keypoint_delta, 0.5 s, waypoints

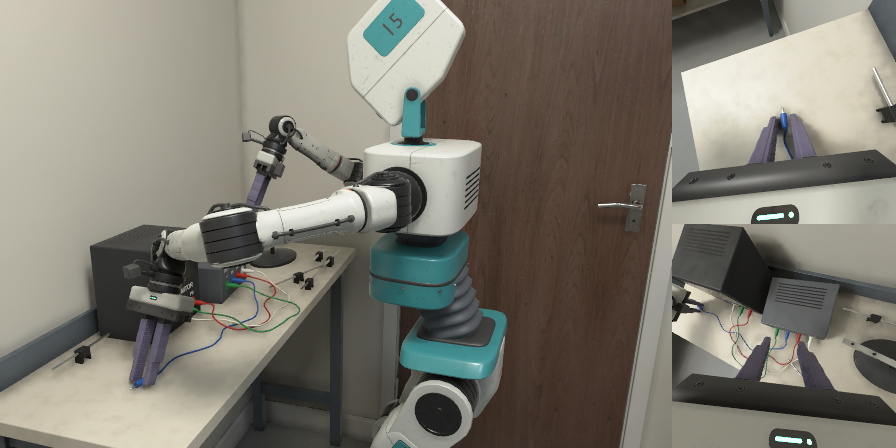R -236 339 1424, -34 89 -29, 4 32 95, 50. L -370 545 916, -19 91 -38, -90 0 44, 24. Base. Camera 561, 0 25 97, 100 -1 0

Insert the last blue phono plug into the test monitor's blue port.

R499500500501500499501500500 L500502501521500489478500511 B500500500
